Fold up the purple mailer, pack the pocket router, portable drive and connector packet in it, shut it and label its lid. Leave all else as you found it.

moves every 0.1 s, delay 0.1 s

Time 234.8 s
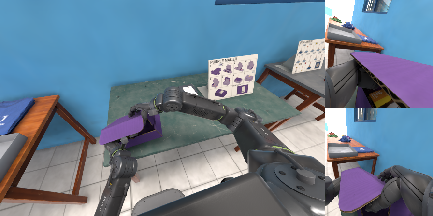C548 R474600320456584469427486567065t512502605i518578606m503580605r490581602l476577591e583590308 L447622315504545589600499496000t525460602i518449608m504460604r490459601l478460592e446631209

R513508508494500509500t500503500
R513509508494500508500r500497500
R513510507494499508500t501501500 Lt491495499i500510497
R512511507495499509500t501499500i500501499m500499500 Lt492492498m500501500
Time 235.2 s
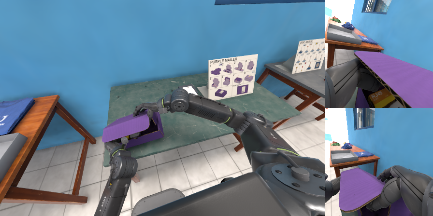C548 R478602322448577463427483567061t512504605i518577606m503579605r490580602l476577591e589590303 L447622315504544590600500495000t522465603i517454606m504458604r489459601l478461592e446631209

R512512507495499509500t501497500i500502499m500500501 Lt493490497
R512513506495499509500t500497500 Lt494489496i499510496
R513513506494499509500i500502500m500501500 Lt494489496i499512496m500501499
R513513506494499509500t500498500i500502500
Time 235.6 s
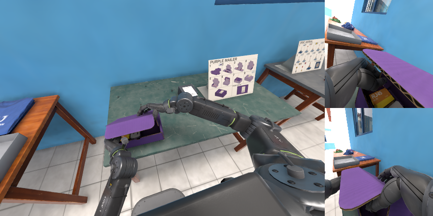C548 R482605324441569458428479566066t513500605i518578606m503580606r490579602l476577591e593592299 L447622315504544590600500495000t521464603i517453607m504459604r489459601l478461592e446631208

R512514507495499508500t500501500i500501500e508507488 Lt496487495i500513495m500501499r500501500
R511514507495499508500t500504500i500498500m500499500e505510488 Lt496487495i500512496
R510513506496499508500t500507500i500497500m500498500r500498501e504509489
Re502507492 Lt497487495
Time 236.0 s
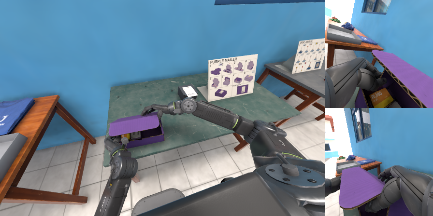C548 R486609327435560453429475566064t513502605i518578606m503580605r490579602l476577591e595594295 L447622315504544590600500495000t520465604i519454607m504458604r489460601l478461592e446631208

Ri500498500m500497500l501499500
R501502499i500497500m500496500r500499500l501496501
Ri500498500r500501500
Rt500499500 Lt498486494
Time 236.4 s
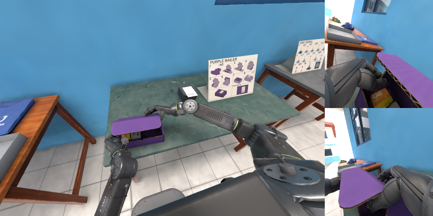C548 R487610328433558453430474567059t513505605i518576606m503578605r490580602l477573592e596595294 L447622315504544590600500495000t520466604i519454607m504458604r489460601l478461592e446631209

Ri499500500m500498500
R500501499i499500500m500499500r500499500l500501500
Ri500501500m500501500 Lt499486494
Rr500501500l500502500
Rt500498500i501502500m500502500r500502500l500502499
Rt500497500i500503500m500503500r500503500l500503499
Rt500494500i500505500m500505500r500505500l500506498
Rt500487498i500507500m500510500r500508500l500510496
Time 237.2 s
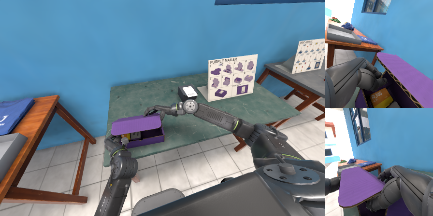C548 R487611327434558453430474567067t513501605i518579606m504582605r490583602l477577591e596595294 L447622315504544590600500495000t521466604i519454607m504458604r489460601l478461592e446631208

Rt499485497i500507500m500508500r500507500
Rt499486496i500507499l499507497
Rt499490496l499505497
hold
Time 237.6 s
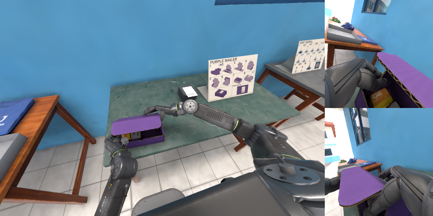C548 R487611327434558452430474567081t513485601i518588605m504590605r490590602l477585587e596595294 L447622315504544590600500495000t521466604i519454607m504458604r489460601l478461592e446631208

Rt500499499
Rt502503501
Rt503505502
Rt503506503
